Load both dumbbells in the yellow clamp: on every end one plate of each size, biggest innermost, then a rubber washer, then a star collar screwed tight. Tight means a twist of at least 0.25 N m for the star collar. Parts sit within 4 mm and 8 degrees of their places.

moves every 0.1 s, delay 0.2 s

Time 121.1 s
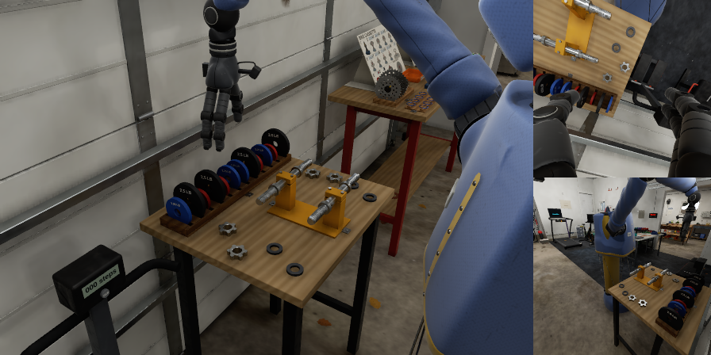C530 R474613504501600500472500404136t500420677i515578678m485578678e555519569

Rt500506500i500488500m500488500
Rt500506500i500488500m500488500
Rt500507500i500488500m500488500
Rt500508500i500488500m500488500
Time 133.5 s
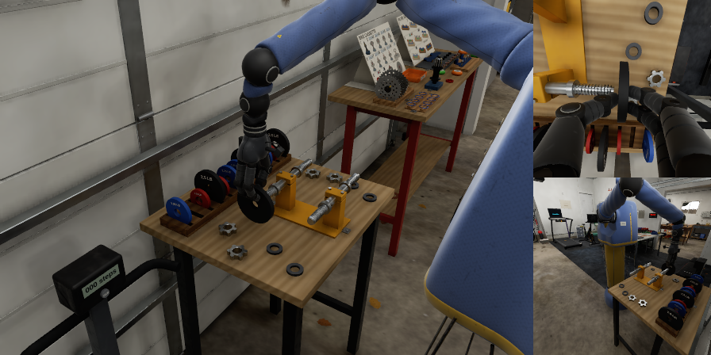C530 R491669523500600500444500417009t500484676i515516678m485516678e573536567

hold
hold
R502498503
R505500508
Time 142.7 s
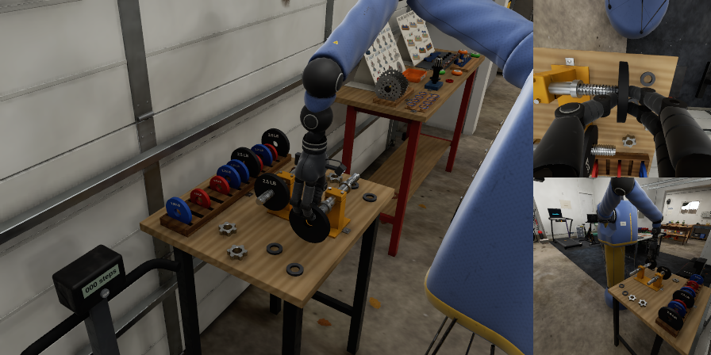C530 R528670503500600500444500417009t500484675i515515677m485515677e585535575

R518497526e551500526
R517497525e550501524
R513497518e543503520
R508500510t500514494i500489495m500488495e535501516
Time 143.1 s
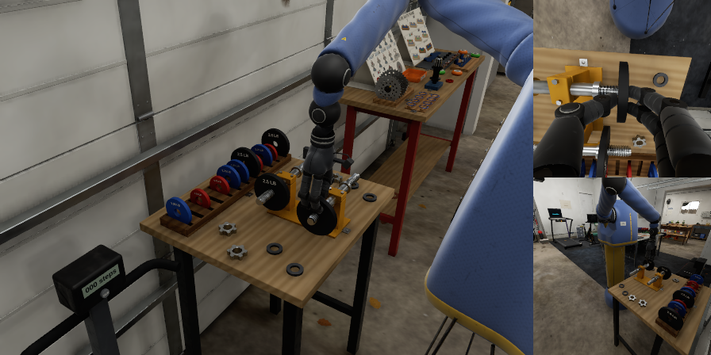C530 R534670511500600500444500417009t500484675i515515677m485516677e593535580

R503500504t500505499i500496499m500496499e528502513
R501499501t500499500i500501500m500501500
R501499501t500498500i500502500m500502500
Rt500497499i500503499m500503499
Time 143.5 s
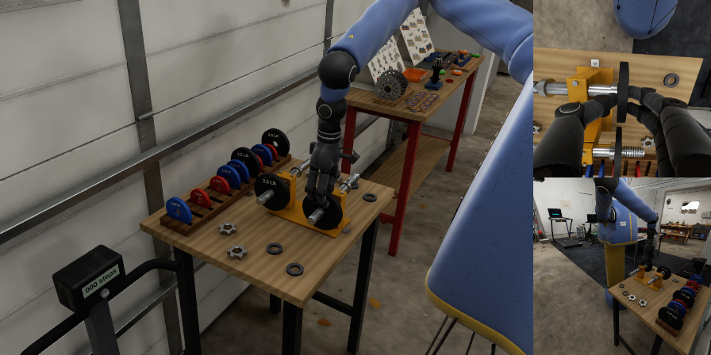C530 R538670517499600500444500417010t500483676i515516677m485516678e600535583

Rt500496499i500503499m500503499
R500501499t500497500
R500499498
R500489498
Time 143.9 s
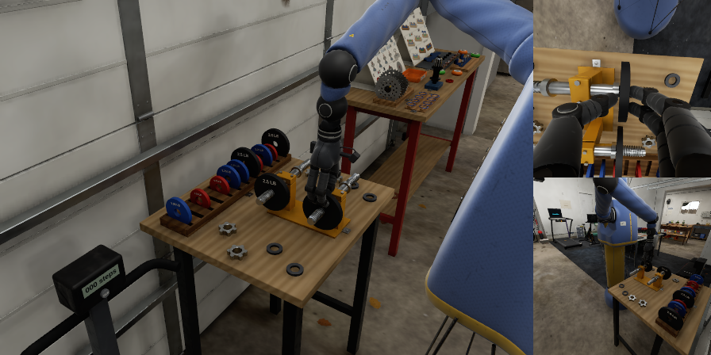C530 R538670517500600500444500417017t500480675i515520677m485520678e601535583

R499478498i500501500m500501500
R497475499t500498501
R494479500i500502501m500502501
R481486503e517493504
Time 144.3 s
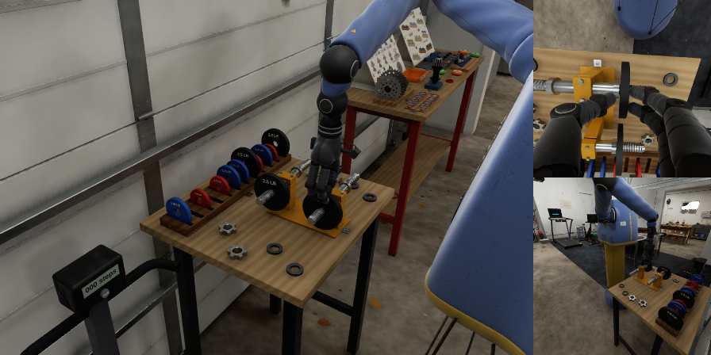C530 R538664517499600500444500417020t500478676i515521677m485521677e603530582

R466490506t500499500e507496501
R450492510t500499500e497500498
R439493512e489502495
R434498511t500499500e482506493
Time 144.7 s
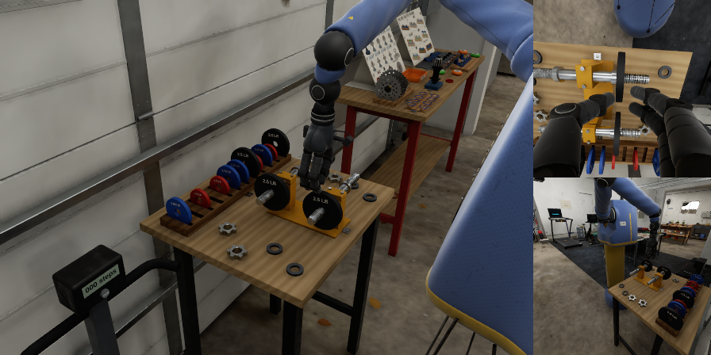C530 R528658519500600500444500417024t500477677i515523678m485523678e598527579

R433505508e477512492
R433512506e473516490
R433516505e470518487
R433517504501500501500e469519485
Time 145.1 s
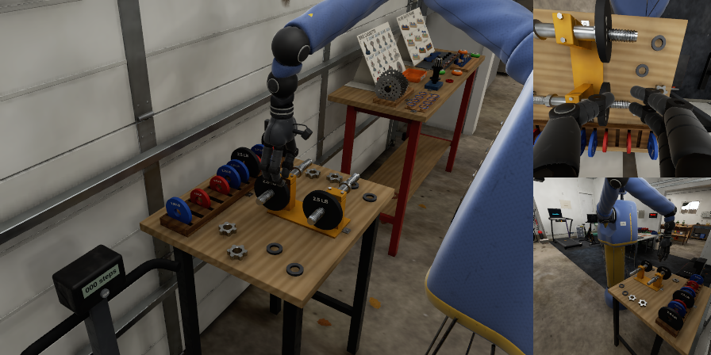C530 R505658524501600499444500417025t500476677i515523678m485523678e585528573

R434517504e469520483
R433516505e469521481
R433515506e469521478
R433515506e468521474
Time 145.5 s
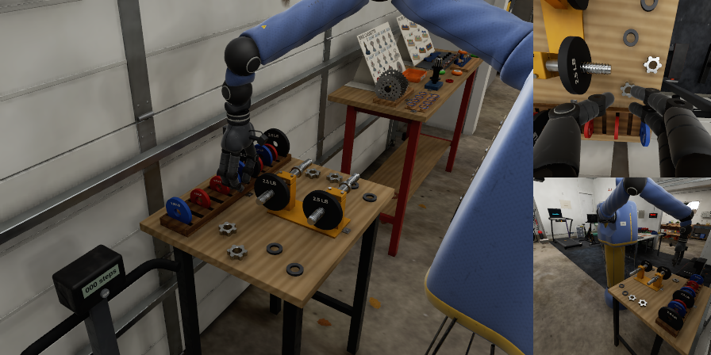C530 R474665527502600499444500417025t500475677i515523678m485523678e561538558

R434514506
R440513506
R449512505
R466511503
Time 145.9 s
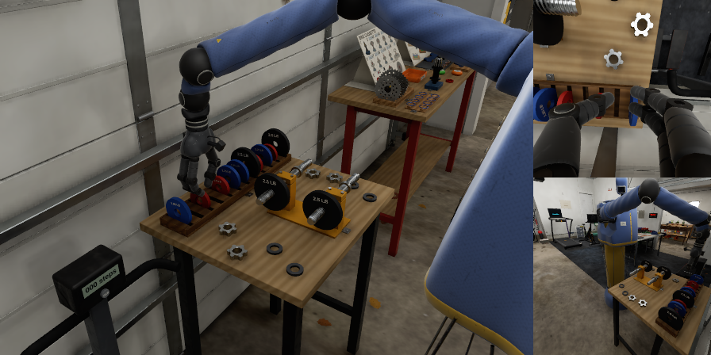C530 R446671530501600499444500417025t500475677i515523678m485523678e542548540

R481510502
R493508501
R498505500
hold
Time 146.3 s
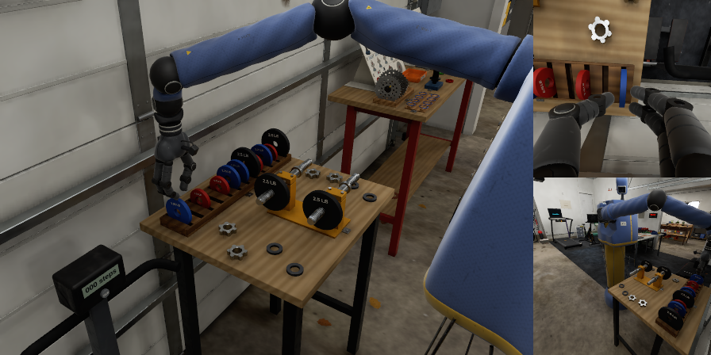C530 R434675532501600499444500417025t500475677i515523678m485523678e536554532

hold
hold
R499501499
hold
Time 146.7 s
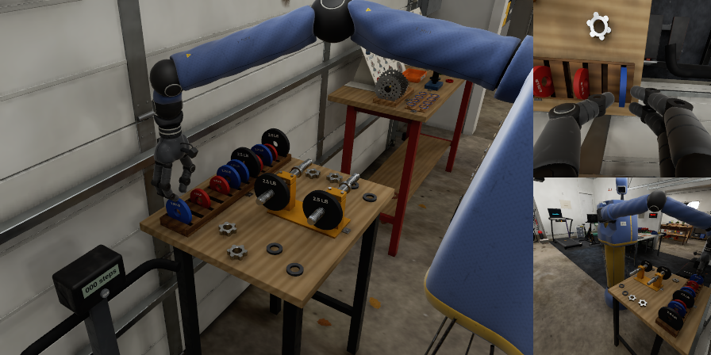C530 R433675532500600500444500417025t500475677i515523678m485523678e536554532

hold
R500508499
R500516499
R500520499
R499517499t500504500i500496500m500496500
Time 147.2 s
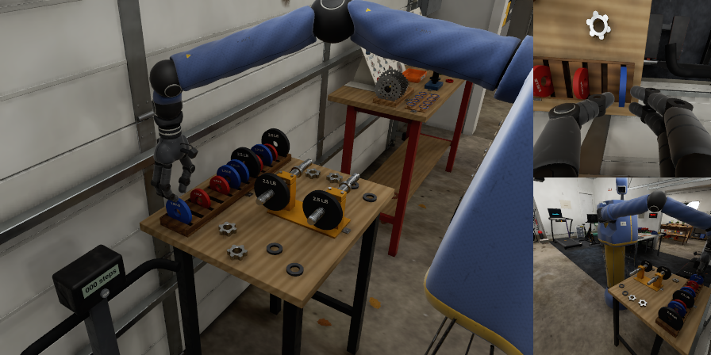C530 R433676532500600500444500417025t500475677i515523678m485523678e535555532

R500511498t500505500i500495500m500495500
R500505498t500505500i500495500m500495500
Rt500505500i500495500m500495500
Rt500505500i500495500m500495500
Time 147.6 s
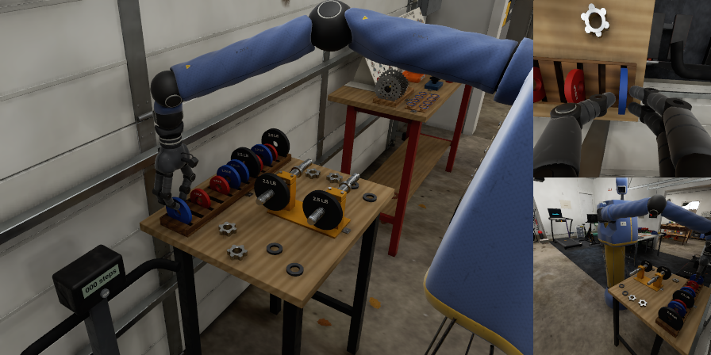C530 R433683532500600500444500417019t500478677i515520678m485520678e535560532

Rt500505500i500495500m500495500
Rt500500501i500498500m500498500
Rt500507497i500494498m500494498
Rt500515493i500489495m500488495
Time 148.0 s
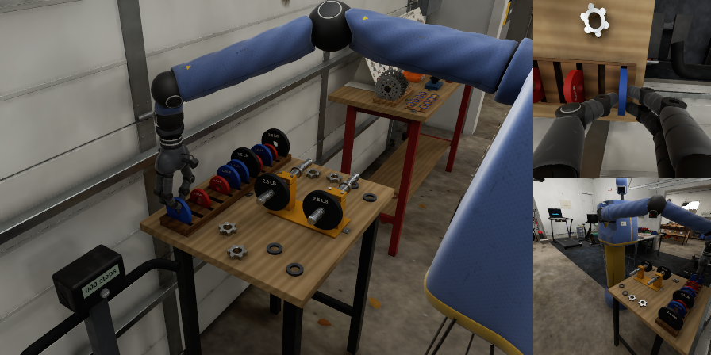C530 R433683532500600500444500417009t500483677i515515679m485515679e535560532

Rt500521489i500484492m500484492
Rt500520490i500485493m500484493
R500499499i500484493m500484493
R500490499t500520491
R500480499e510482512
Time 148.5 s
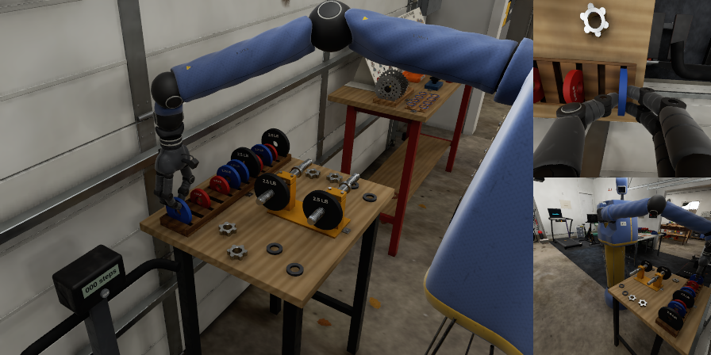C530 R433683532500600500444500417006t500485676i515514678m485514678e535560532

R501475499e511479513
R505476498
R516484496
R528490494
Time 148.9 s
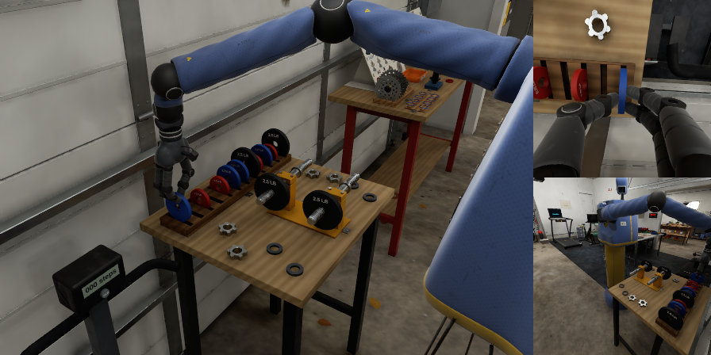C530 R434676532500600500444500417006t500485676i515514677m485514678e536553533

R544495490
R554494488e544481552
R560493486e548482552
R561493485e548485548
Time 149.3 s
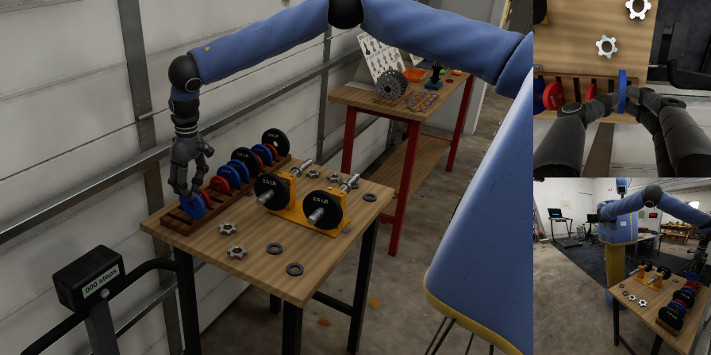C530 R451673528499600501444500417006t500485676i515514677m485514678e548546547

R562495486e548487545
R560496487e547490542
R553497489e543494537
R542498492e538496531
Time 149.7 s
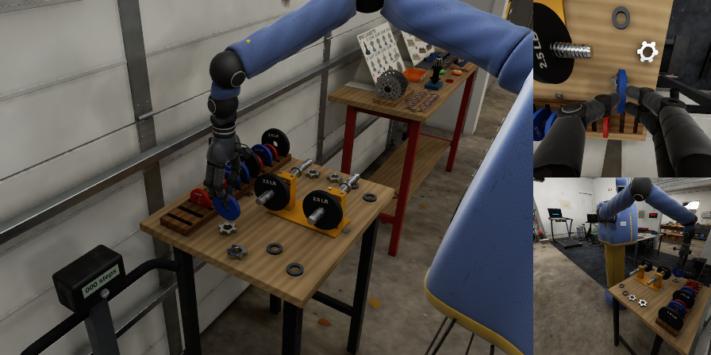C530 R473671523499600501444500417006t500485676i515514677m485514678e560541558

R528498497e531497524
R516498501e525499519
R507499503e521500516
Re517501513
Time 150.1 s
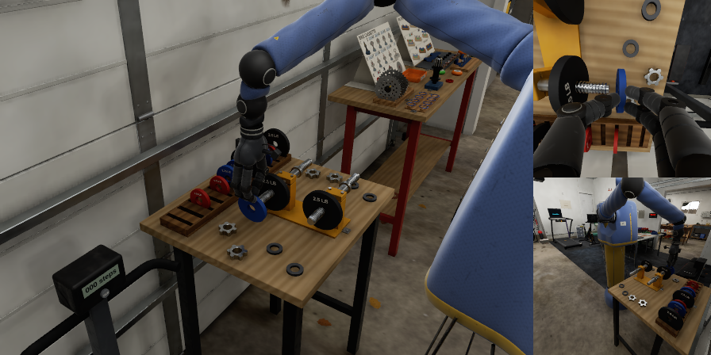C530 R490670522499600500444500417006t500486676i515514677m485514678e572538567

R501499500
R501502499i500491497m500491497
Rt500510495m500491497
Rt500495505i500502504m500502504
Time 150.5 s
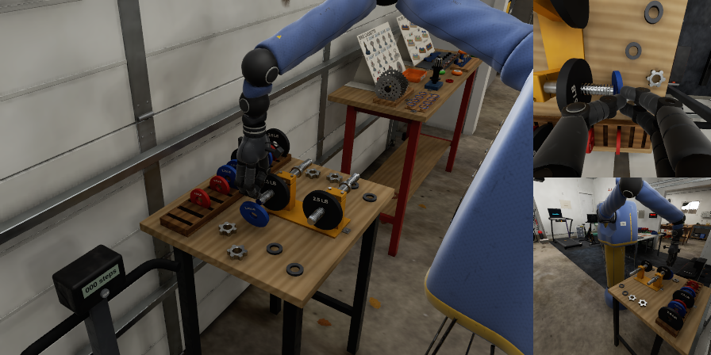C530 R490670522500600500444500417000t500496672i515506674m485506674e573538568

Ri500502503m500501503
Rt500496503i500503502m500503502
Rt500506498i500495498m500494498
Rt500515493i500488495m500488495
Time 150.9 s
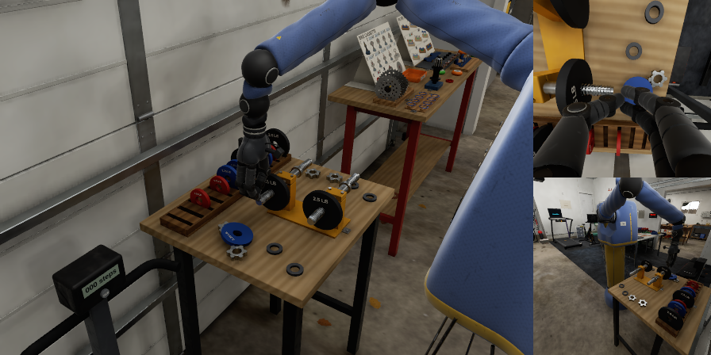C530 R490670523500600500444500417000t500491676i515508678m485507678e573538568

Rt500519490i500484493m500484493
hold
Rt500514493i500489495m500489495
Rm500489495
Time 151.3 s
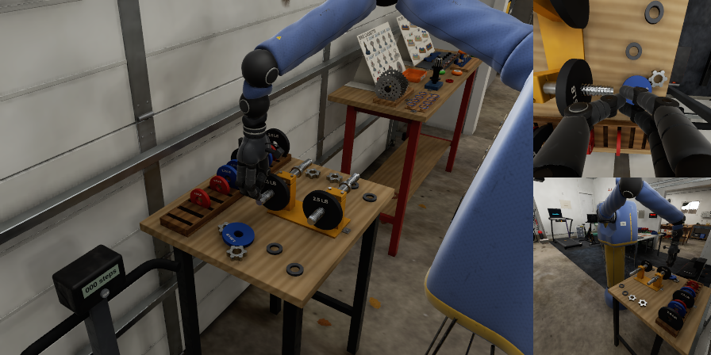C530 R490670522500600500444500417000t500495675i515504676m485504677e572538568

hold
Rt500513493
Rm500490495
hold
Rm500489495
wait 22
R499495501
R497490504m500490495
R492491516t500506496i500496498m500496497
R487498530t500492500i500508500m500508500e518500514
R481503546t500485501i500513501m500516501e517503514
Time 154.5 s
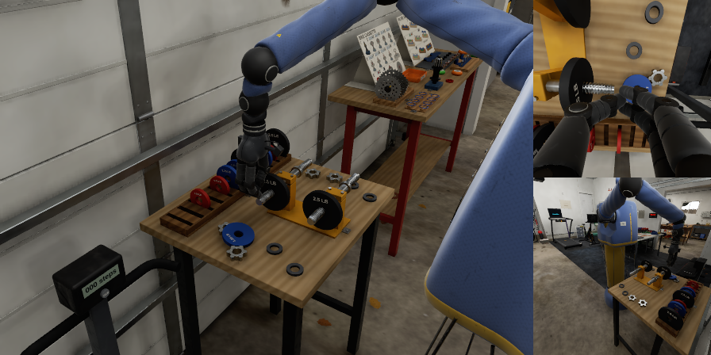C530 R490668523500600500444500417000t500495675i515504676m485504677e573537568

R477505555t500483502i500514501m500514501e515507514
R475506561i500512502m500511502e512511513
R475506561t500495501m500505501e508510510
R475507561e504512507
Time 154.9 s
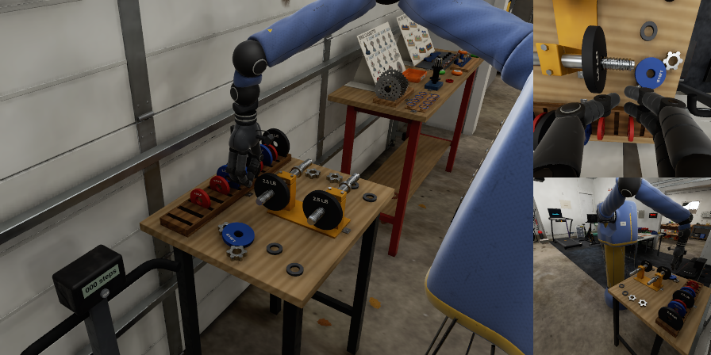C530 R482669544501600499444500417015t500480676i515517677m485518677e574539569

R474507560e499514504
R477508554e497516503
R480507546
R488509530
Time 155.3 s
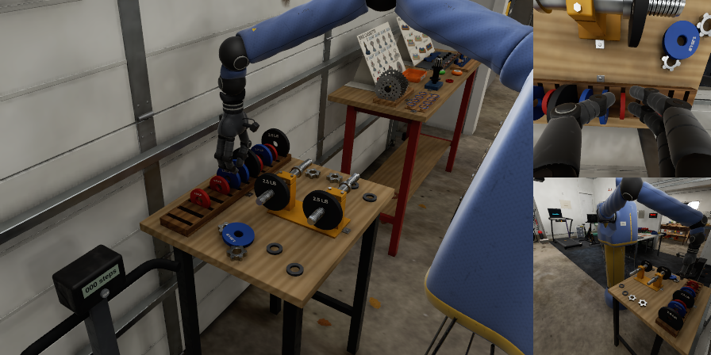C530 R473671567501600499444499417022t500477677i515521678m485521678e571542568

R493508515
R498506505
R499504501
R500502499501501500500
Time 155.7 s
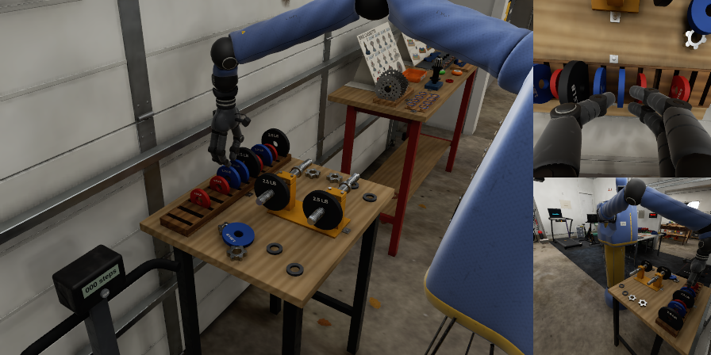C530 R467675581500600499444500417022t500477677i515521678m485521678e566547566

hold
hold
R499508498
R499515497
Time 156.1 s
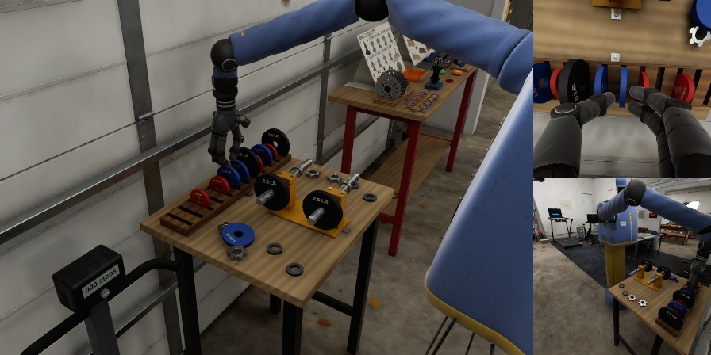C530 R467675582500600500443500418022t500477677i515521678m485521678e566548565

R499518497
R499515498t500504500i500495500m500495500
R500510498t500505500
R500505498t500505500i500494500m500494500
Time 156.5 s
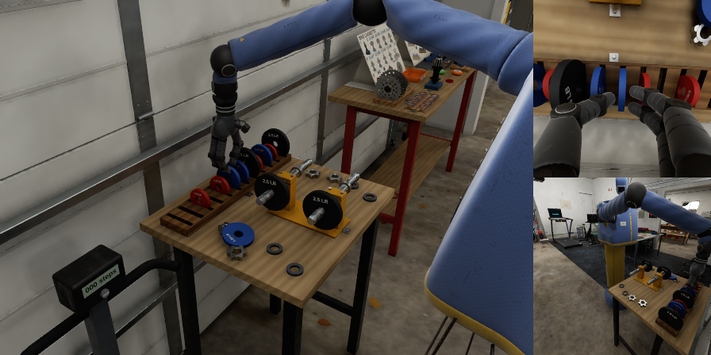C530 R467681581500600500443500418022t500477677i515521678m485521678e565552566

Rt500505500i500494500m500494500
Rt500505500i500494500m500494500
Rt500500499i500494500m500499500
R500501499t500505498i500496498m500496498
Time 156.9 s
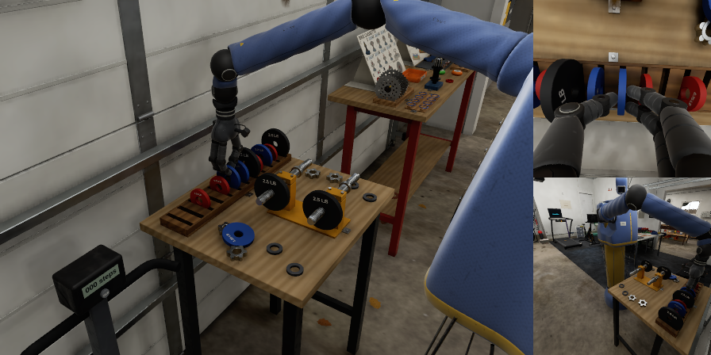C530 R467683581500600500443500418010t500482677i515515679m485515679e565553566

Rt500513494i500491495m500490495
Rt500521490i500486493m500485493
Rt500522490i500485493m500484493
hold
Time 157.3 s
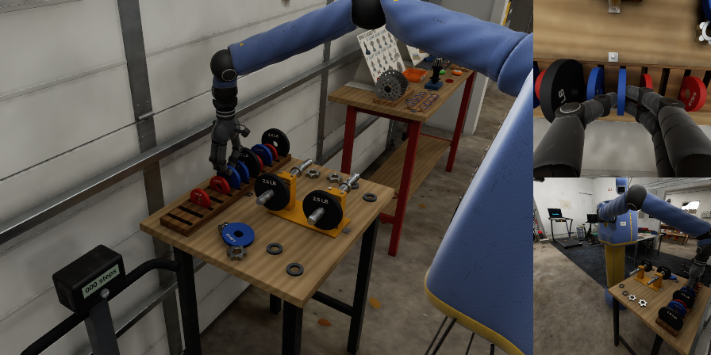C530 R467683581500600500443500418007t500484676i515513678m485513678e565553566

R500498499
R500489498
R500479498
R500473498e513485507
R503474495e514485508
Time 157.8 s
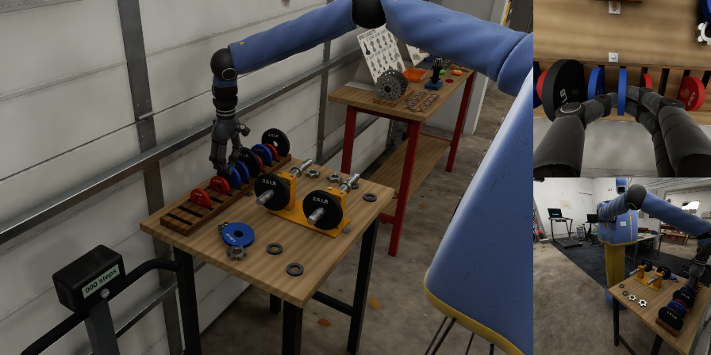C530 R467681581500600500443500418006t500484676i515513678m485513678e565552566

R509475487e520484512
R515477476e525483515
R517475462e526480514
R515472449e523480511
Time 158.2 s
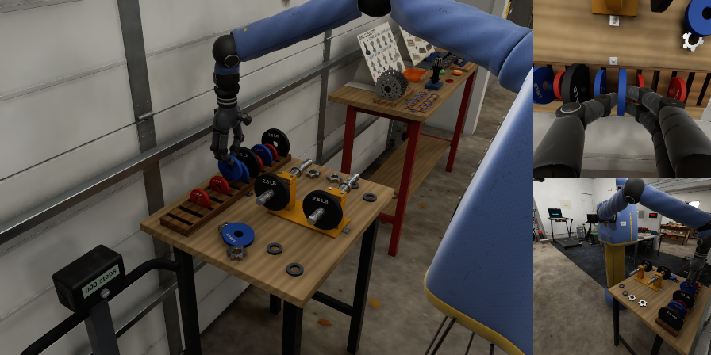C530 R469671578500600500443500418006t500484676i515513678m485513678e568545566

R508476440e515484506
R502486435e506492501
R500498434
R504508435e500505502
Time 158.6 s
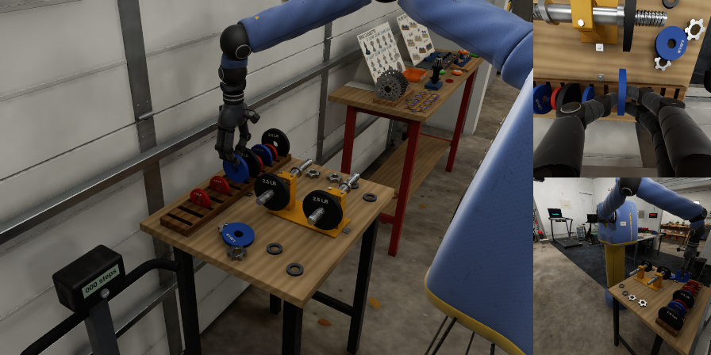C530 R474661554500600501443500418006t500484676i515513678m485513678e572535566

R515514440499499500500e506507508
R525516445e513508514
R532514457499500500500e519508519
R531510469e522505520
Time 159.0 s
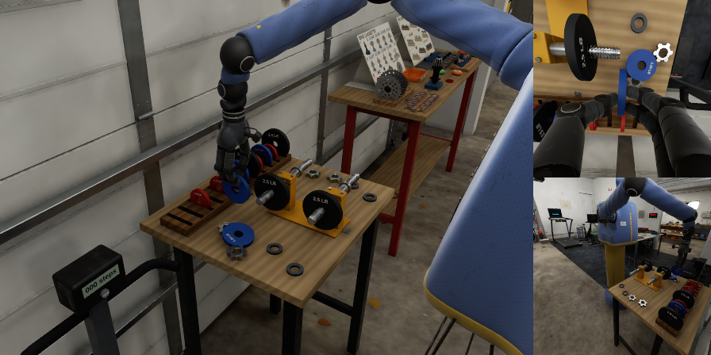C530 R479666529500600501444501417006t500484676i515513678m485513678e569537564

R523506485
R514503496
R507500502
hold
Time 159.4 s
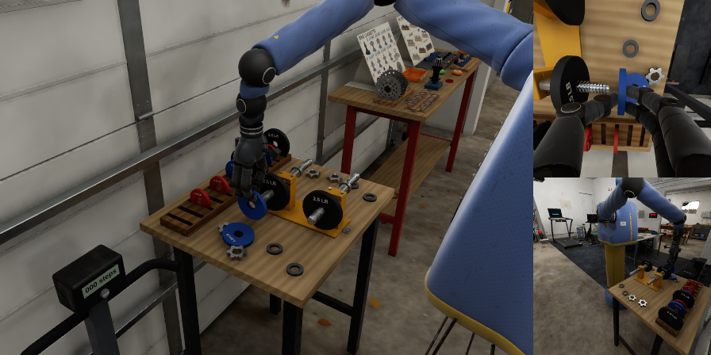C530 R489670521500600500444500417006t500484676i515513678m485513678e572538567

hold
R500498499
hold
hold
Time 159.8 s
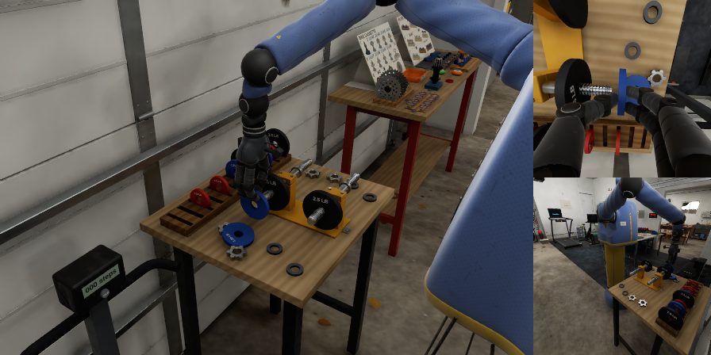C530 R490670522500600500444500417006t500484676i515513678m485513678e572538567

hold
R503499503
R506500507
R507499510
R507499510
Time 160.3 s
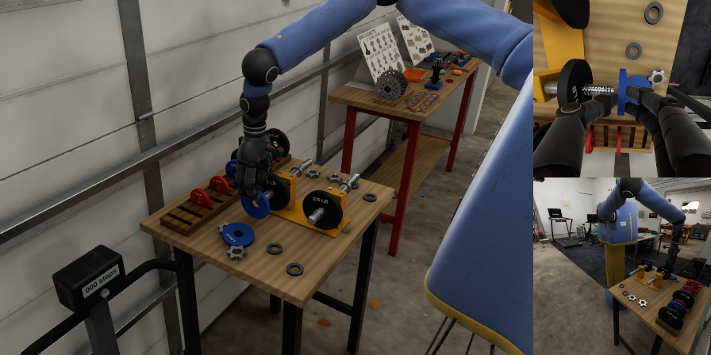C530 R491670523500600500444500417006t500484676i515513678m485513678e573538568

R506498508
R506500506t500515493i500488495m500488495
R504500505t500506498i500496499m500496499
R503499503t500499500i500501500m500501500
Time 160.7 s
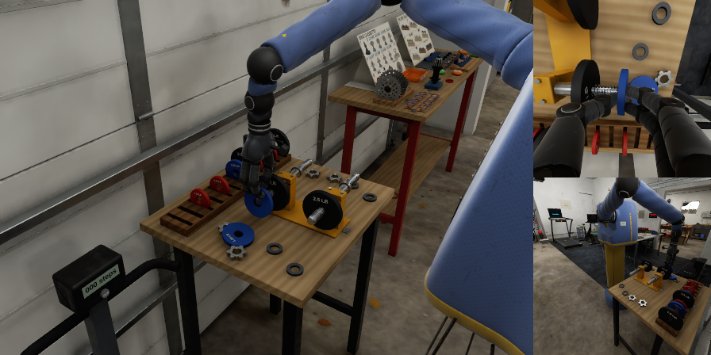C530 R494670527500600499444499417007t500484677i515513678m485513678e577538571

Rt500498500i500502500m500502500
R500499499t500497499i500503499m500503499
Rt500496499i500503499m500503499
hold
